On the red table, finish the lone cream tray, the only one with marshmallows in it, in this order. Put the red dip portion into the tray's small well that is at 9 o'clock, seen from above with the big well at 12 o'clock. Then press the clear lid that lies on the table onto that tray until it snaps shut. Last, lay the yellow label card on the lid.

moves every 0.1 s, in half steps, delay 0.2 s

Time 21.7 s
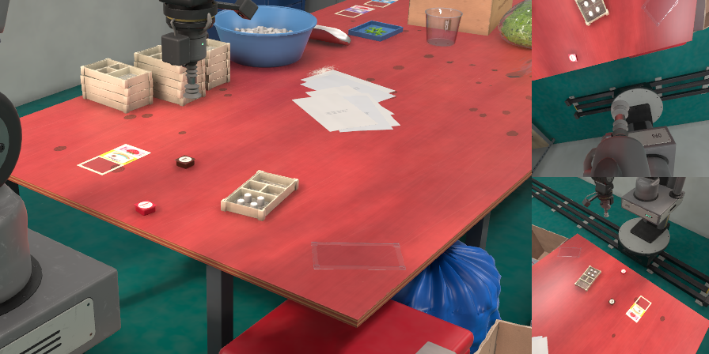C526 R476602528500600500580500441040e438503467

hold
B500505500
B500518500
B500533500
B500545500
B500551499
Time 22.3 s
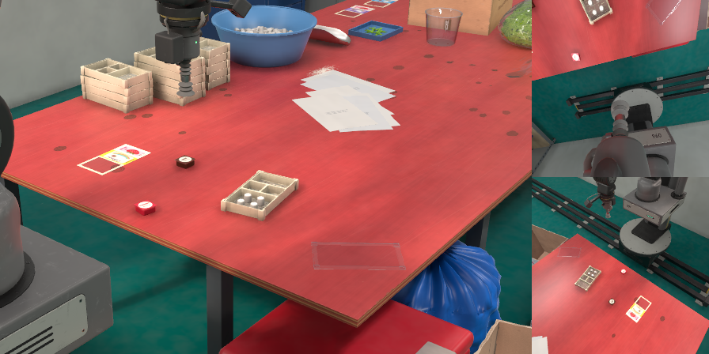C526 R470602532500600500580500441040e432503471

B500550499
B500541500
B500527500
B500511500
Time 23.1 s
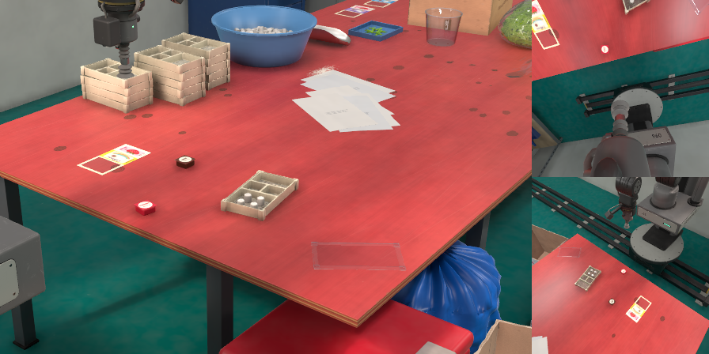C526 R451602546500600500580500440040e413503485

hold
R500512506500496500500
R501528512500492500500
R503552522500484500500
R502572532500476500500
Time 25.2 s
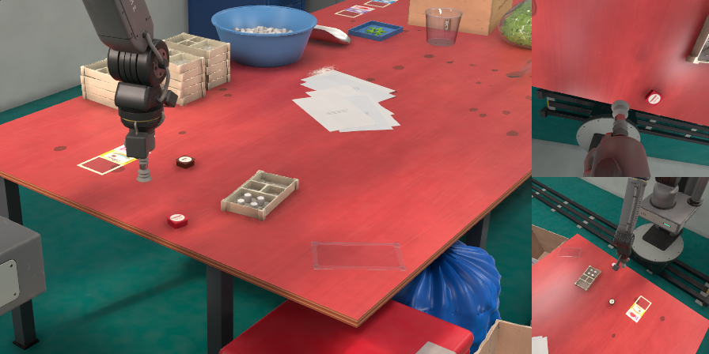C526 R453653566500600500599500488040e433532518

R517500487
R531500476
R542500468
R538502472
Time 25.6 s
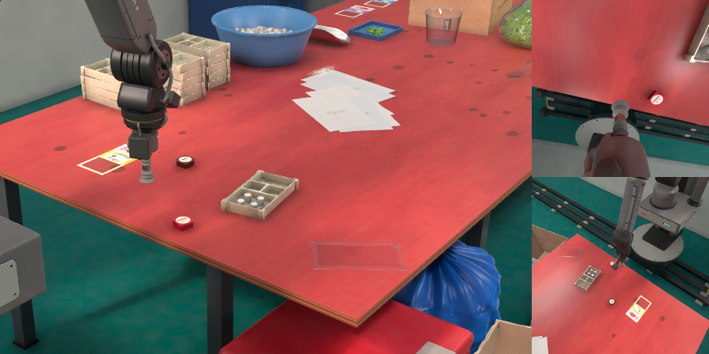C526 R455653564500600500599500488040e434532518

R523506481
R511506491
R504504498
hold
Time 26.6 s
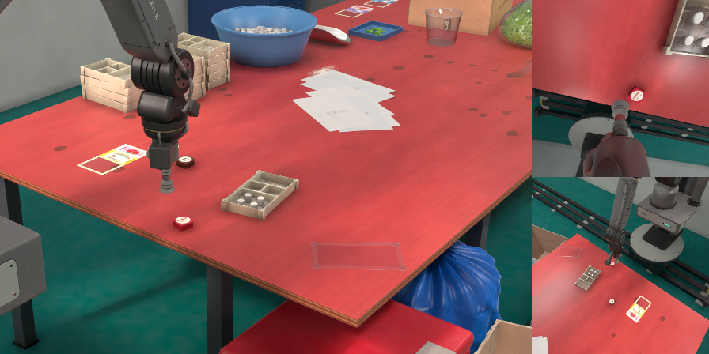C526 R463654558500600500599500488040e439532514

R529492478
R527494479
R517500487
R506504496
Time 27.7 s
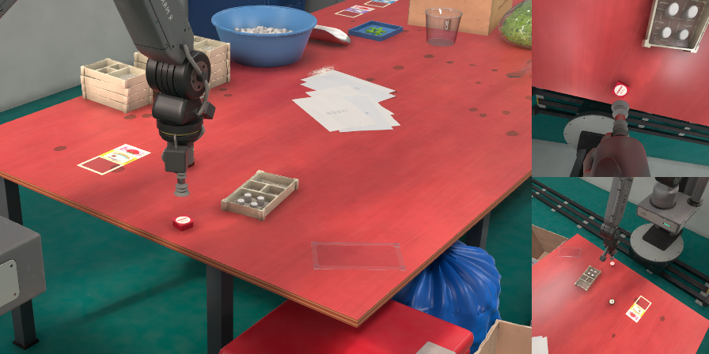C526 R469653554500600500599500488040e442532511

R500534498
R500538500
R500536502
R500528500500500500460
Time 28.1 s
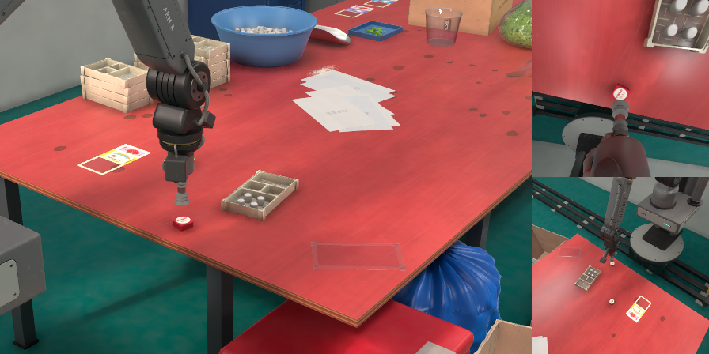C526 R469657553500600500599500488040e444535513

R500518500
R500510500
R500508500
hold
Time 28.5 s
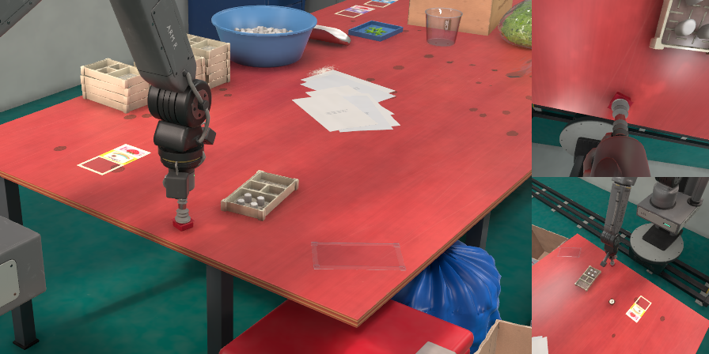C526 R469664553500600500599500488040e445539515

R500502500
hold
hold
R500488500
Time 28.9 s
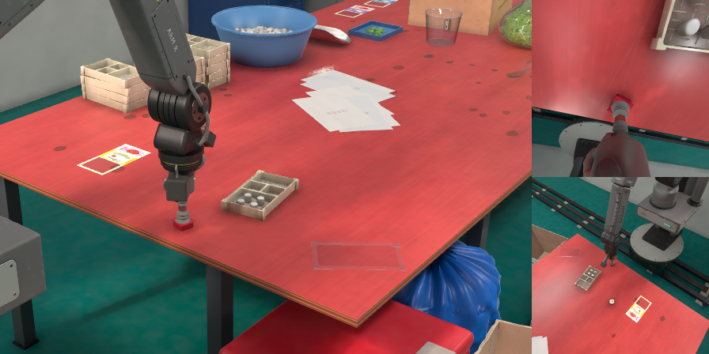C526 R469665553500600500599500488000e446540516

R502472502500498500500
R517456513500490500500
R539446526500482500500
R562452543500476500500
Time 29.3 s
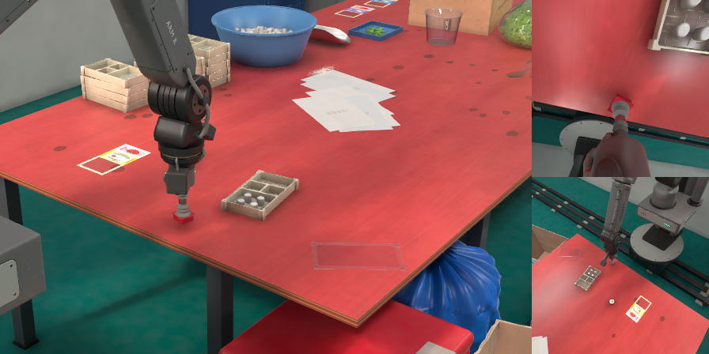C526 R470661554500600500599500490000e445538514

R581464558500472500500
R591476565500470500500
R591484565500472500500
R583492561500474500500
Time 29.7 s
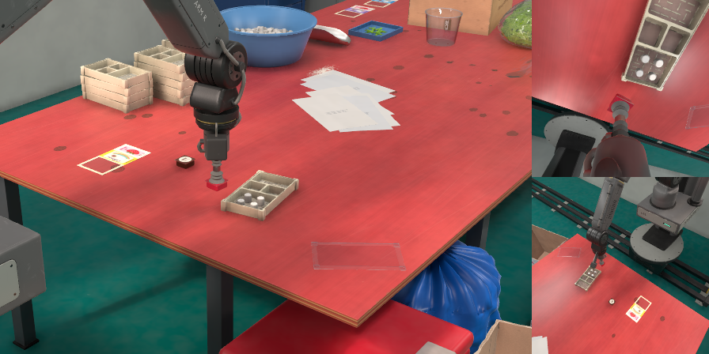C526 R487650567500600500599500512000e451543512

R571498552502478498500
R552504537502484498500
R531510524502488498500
R515510511
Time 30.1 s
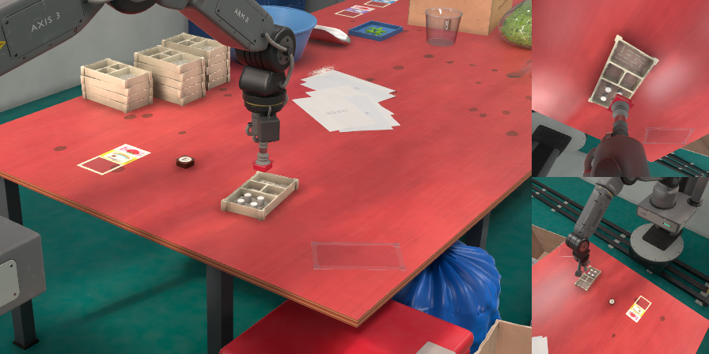C526 R502650578499600499596501529000e457559516

R506506504
R502504500500500500500
R498502500
hold
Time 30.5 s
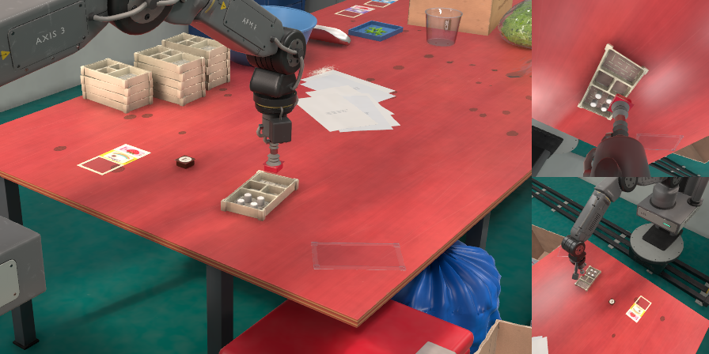C526 R504651579500600500595500531000e457563517

hold
hold
R500514500
R500528498
R500536498
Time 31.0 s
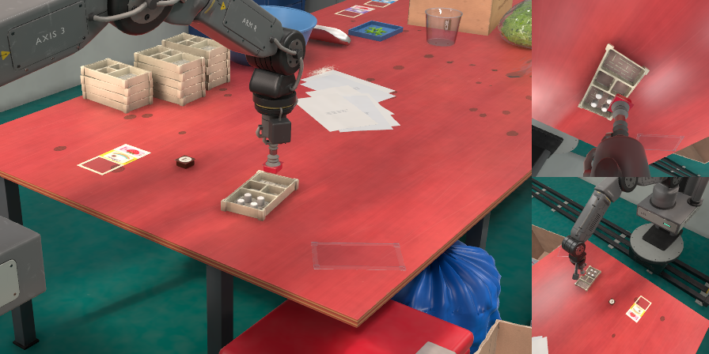C526 R504651579500600500595500531000e457563517

R502536498
R500534500
R500528500
R500522500
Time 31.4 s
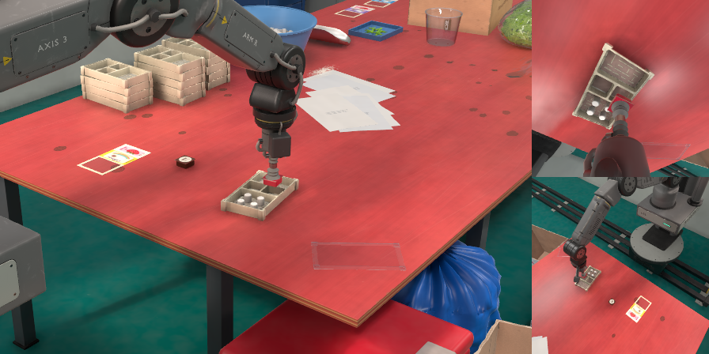C526 R504659579500600500595500531000e458568518

R500514500
R500508500
R500506500500500500530
R500504500
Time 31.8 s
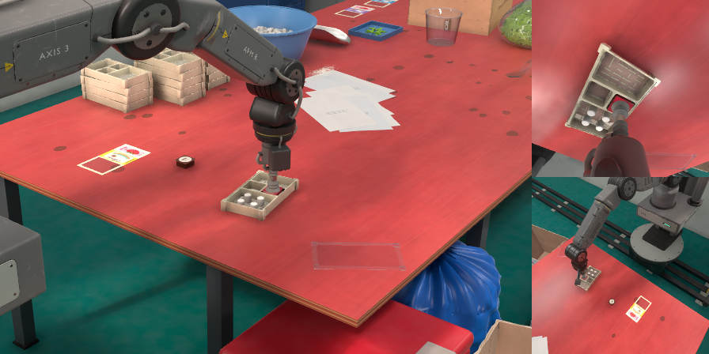C526 R504663579500600500595500531000e458571518

hold
hold
hold
hold
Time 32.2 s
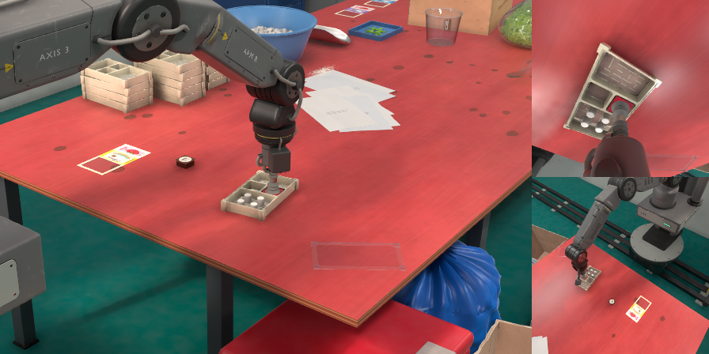C526 R504664579500600500595500531040e458572518

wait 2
R502486498
R507472490500502500500
R524466463
R546466434500504500500
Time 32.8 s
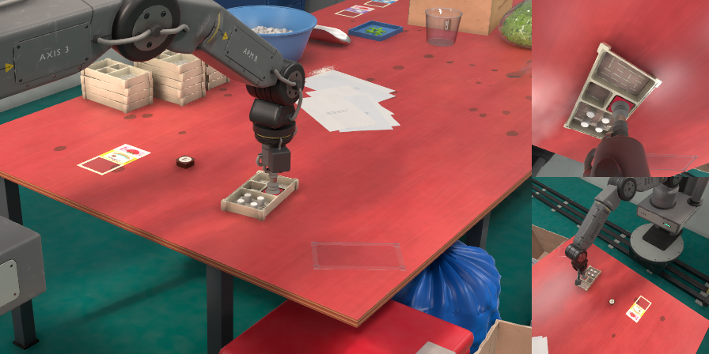C526 R504663579500600500595500531040e458571518

R561470413500506500500
R570476400500506500500
R574484394500506500500
R574490396
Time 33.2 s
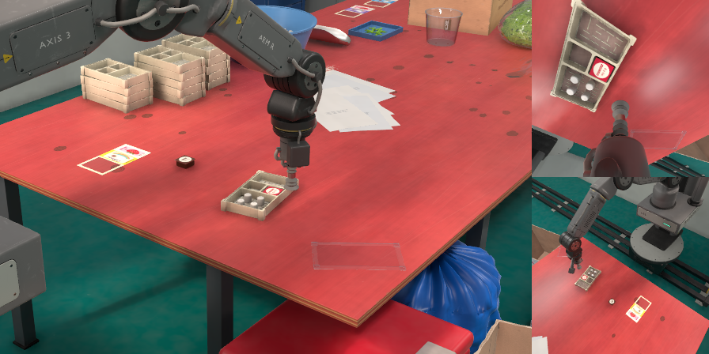C526 R515655563500600500596500528040e464560507

R567494404498504500500
R557498417498506500500
R541506440
R526508461500502500500
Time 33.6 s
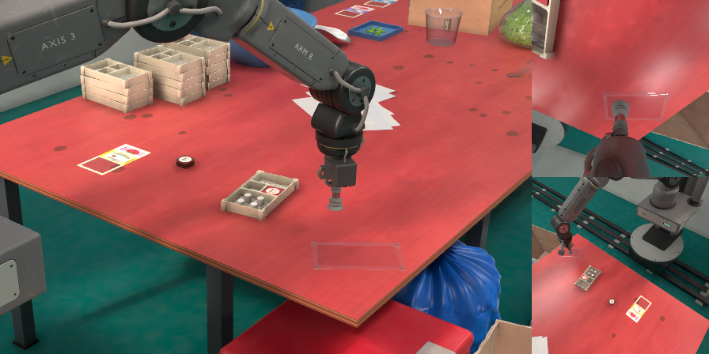C526 R529653543500600500597500525040e469559498

R513508481
R504508494
hold
hold
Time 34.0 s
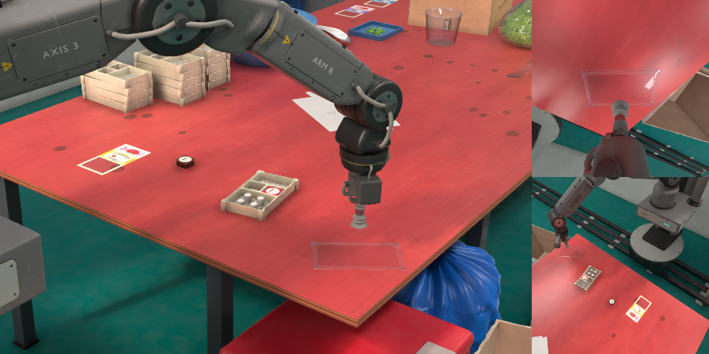C526 R536654534500600500597500522040e472561493

R500500500
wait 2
R500512500
R500526500
R500536500
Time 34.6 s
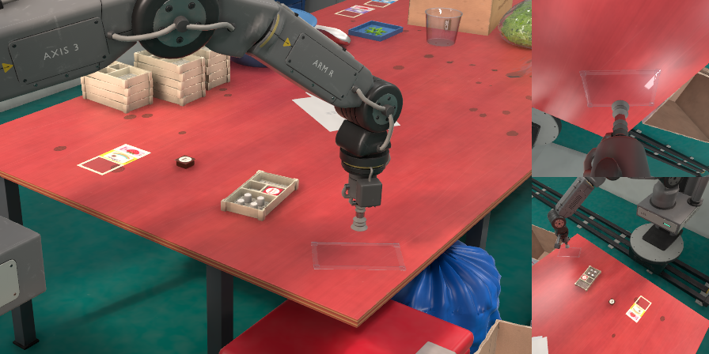C526 R536655534500600500597500522040e472562493

R500540498
R502536498
R502528500500500500460
R500518500
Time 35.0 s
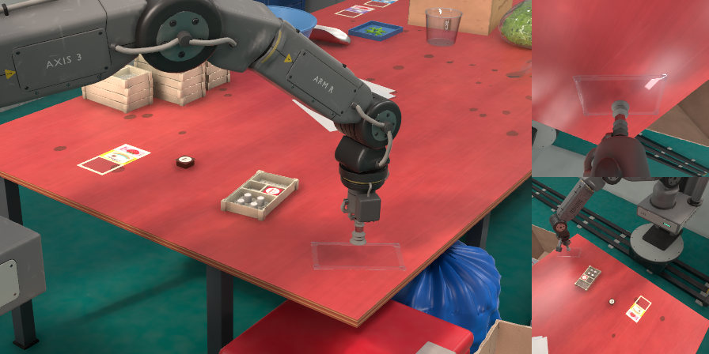C526 R536663533500600500597500522040e473569494

R500510500
R500506500
R500506500
hold
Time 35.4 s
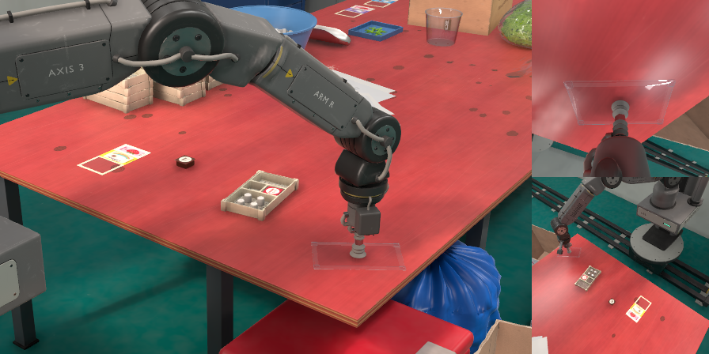C526 R536667534500600500597500523000e474571494

hold
R500490500
R498472502500496500500
R485452517500482500500
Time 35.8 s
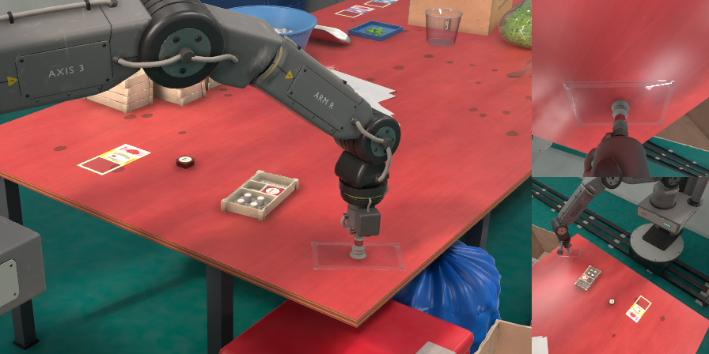C526 R536667534500600500597500523000e474571494

R470442536500466500500
R451446561500452500500
R436458581500442502500
R427470590500440502500
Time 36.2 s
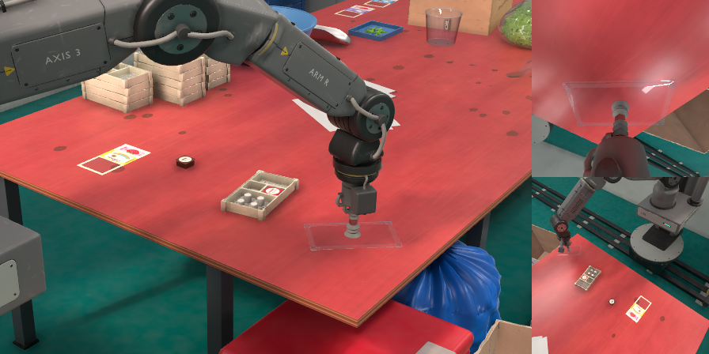C526 R533658538500600500593500536000e472563495

R427478592500440500500
R427486594500440500500
R427492590500442500500
R433496583500448500500
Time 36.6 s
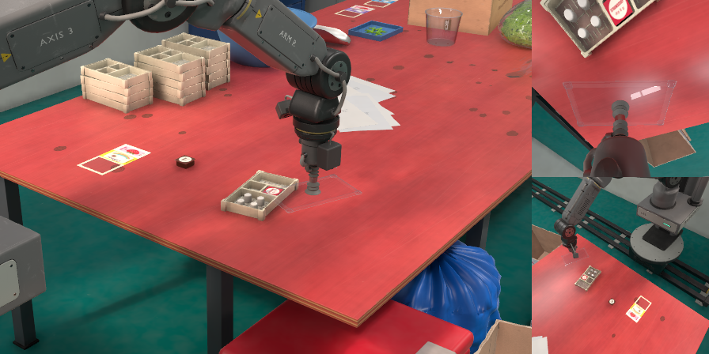C526 R518651556500600500568500573000e466556502

R442498571500456500500
R457506552502466500500
R474510533502478500500
R489510515500490500500
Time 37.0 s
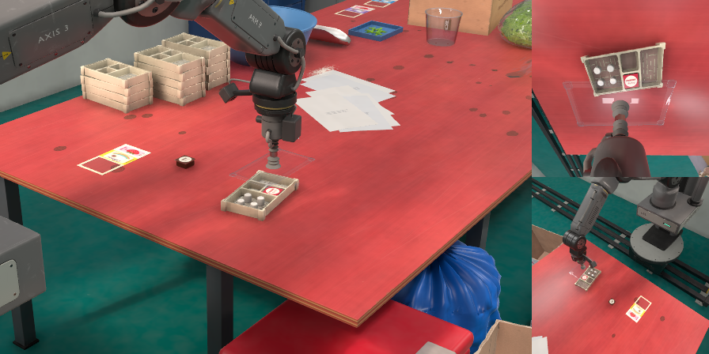C526 R503649575500600500534500594000e461558511

R496506506
hold
hold
hold
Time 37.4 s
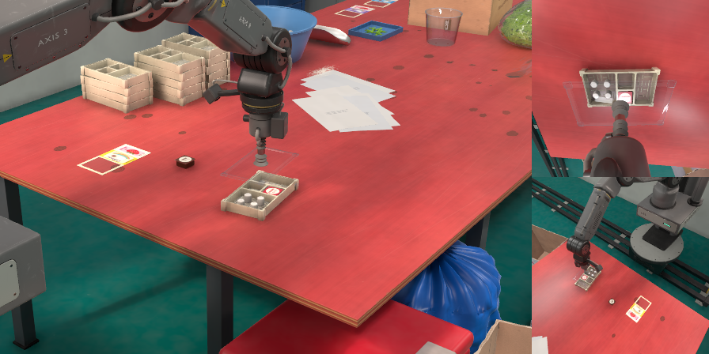C526 R499651579500600500524500597000e459560513

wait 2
R500512498
R500524498
R502532500
R502534500
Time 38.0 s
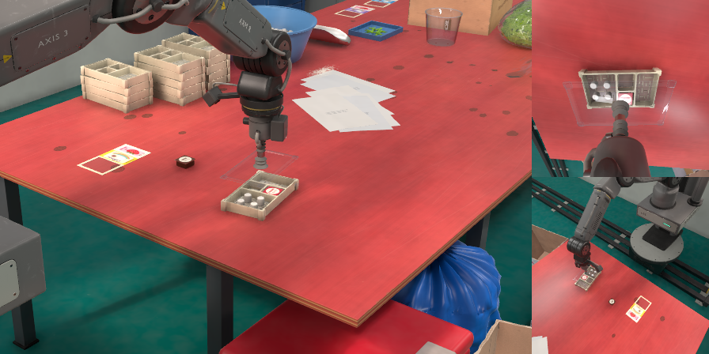C526 R499653579500600500524500597000e459561513

R502532498
R500526498
R500518500
R500512500
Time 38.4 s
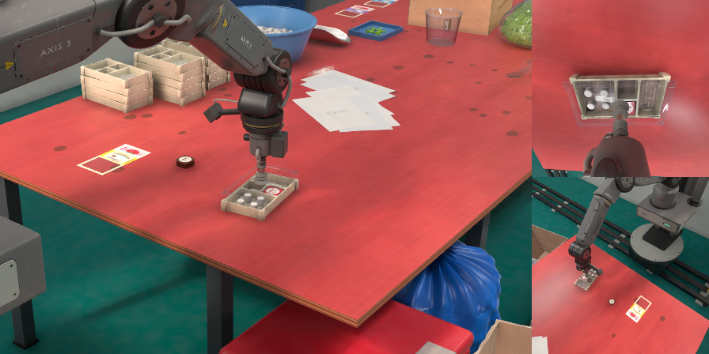C526 R499660579500600500524500597000e460566515

R502510500
R500508500
R500508500
R500510498500500500530
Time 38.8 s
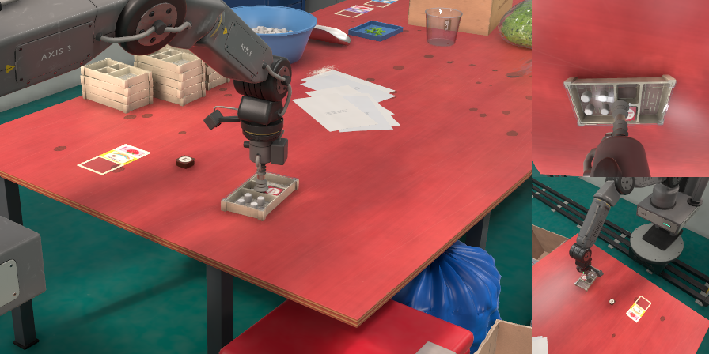C526 R499663579500600500524500597000e460568515

hold
hold
hold
hold
hold
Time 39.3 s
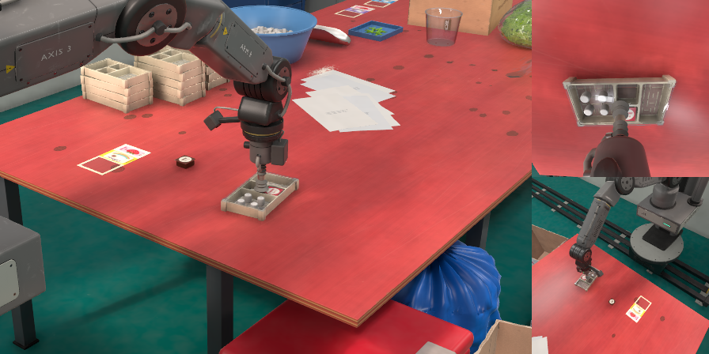C526 R500663579500600500524500597000e460568515

hold
hold
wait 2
R496490502
R488476505
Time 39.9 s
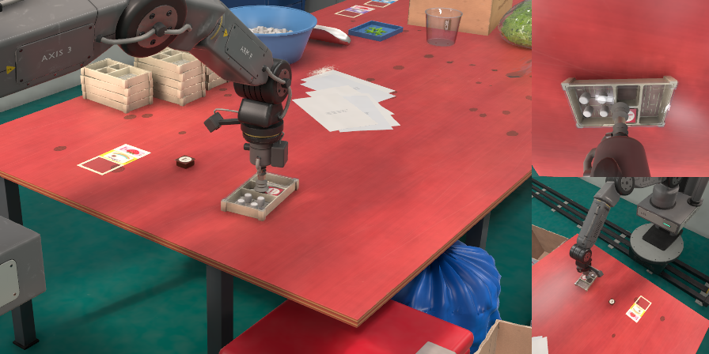C526 R500664579500600500524500597040e460569515

R463472522
R438474539500502500500
R415478551500504500500
R403482557500504500500
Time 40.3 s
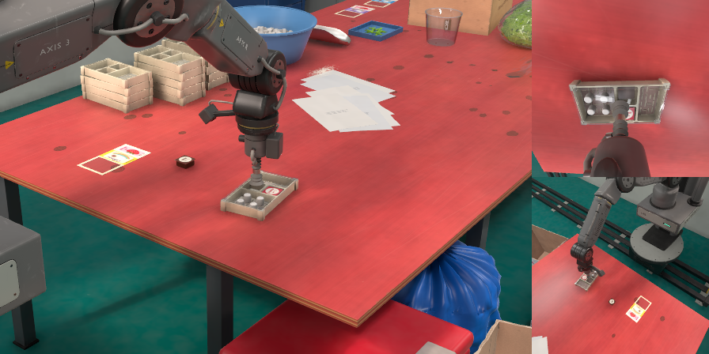C526 R496660581500600500524500597040e459565516

R397486560500504502500
R397490560500504502500
R397492560500504500500
R399492561500504500500
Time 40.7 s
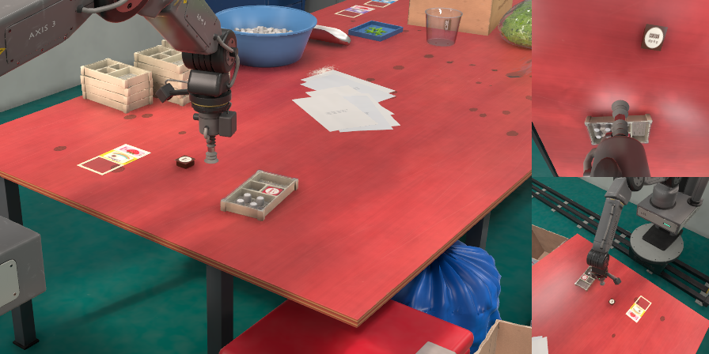C526 R475655593500600500527500596040e449560523

R399494561500504500500
R399498559
R407500555500502500500
R421502548500504500500
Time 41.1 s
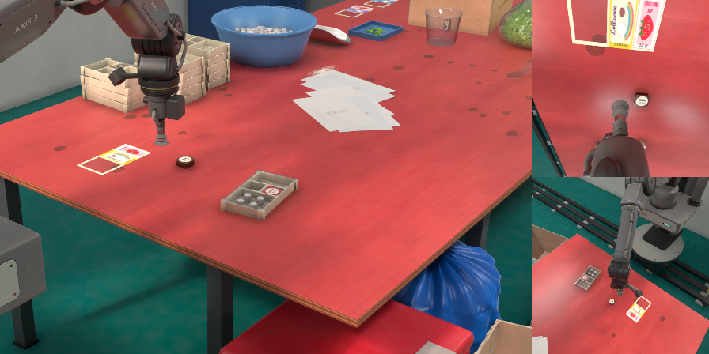C526 R452654606500600500530500595040e437561532

R442506533
R465508520
R483510511
R494508504
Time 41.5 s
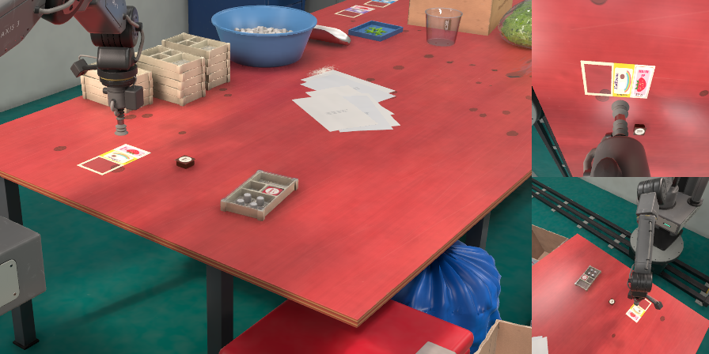C526 R434655617500600500532500595040e426567539

hold
hold
hold
hold
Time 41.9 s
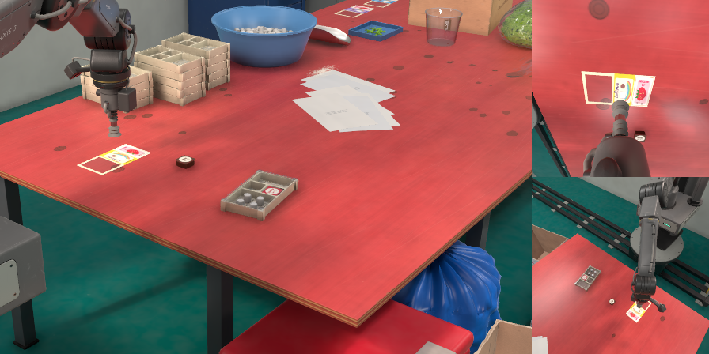C526 R432656618500600500532500595040e425568539

hold
R502512500
R502526500
R502536502
R502538502
R502536500
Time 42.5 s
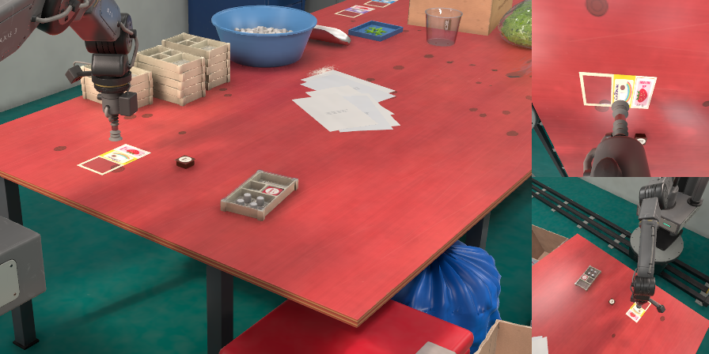C526 R433659618500600500532500595040e425571540

R500528500500500500460
R500518500
R500512500
R500506500
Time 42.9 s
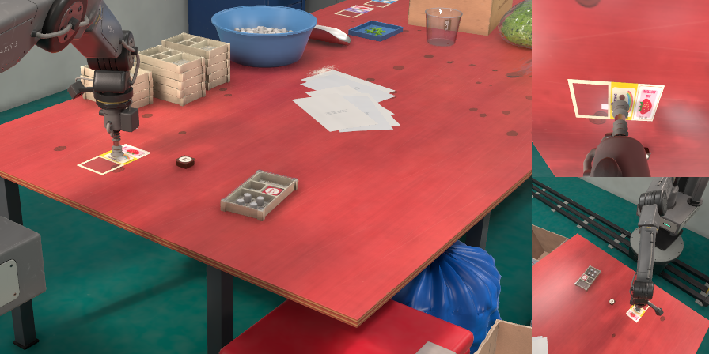C526 R433666618500600500532500595040e424577541

R500504500
hold
hold
hold
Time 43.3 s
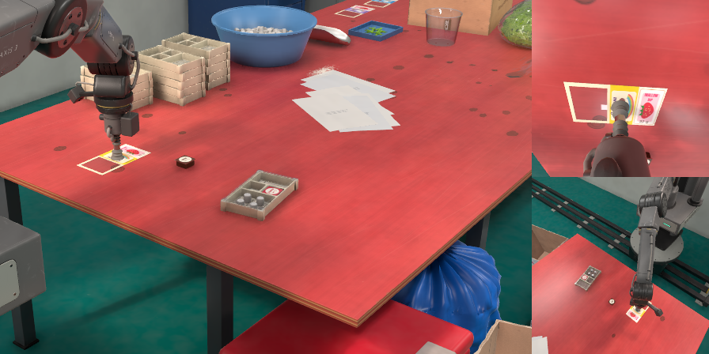C526 R433668618500600500532500595000e424578541

R500488500
R504472498
R523452487500498500500
R548444473500496500500e543440476
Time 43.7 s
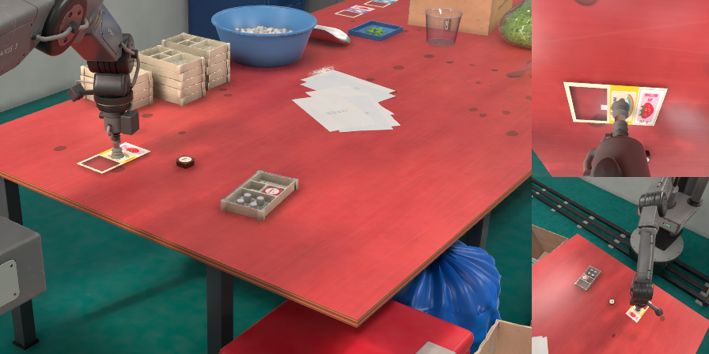C526 R433666618500600500532500595000e424578541

R576448456500494502500
R595462445500492502500
R605472440500492500500
R607478440498492500500
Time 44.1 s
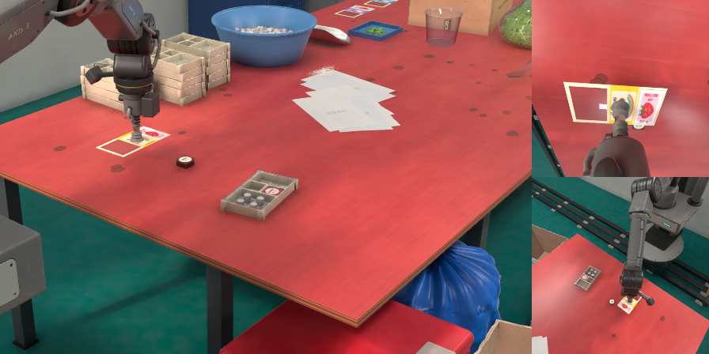C526 R446655611500600500529500596000e433566536

R609484440498492500500
R610488438500492500500
R610490438500492500500
R607494440500492500500
